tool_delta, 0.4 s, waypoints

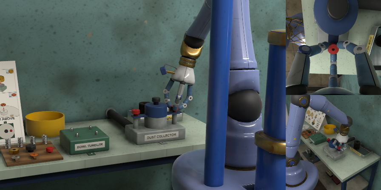R 122 409 1665, -25 96 -10, 2 10 99, 22, tips 0 -20 146, 17 8 146, -15 9 144. Base. Camera 521, 0 22 98, 100 -1 0

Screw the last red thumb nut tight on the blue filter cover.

R499499501501500611485t500507497i488499494m504493498 B500500500
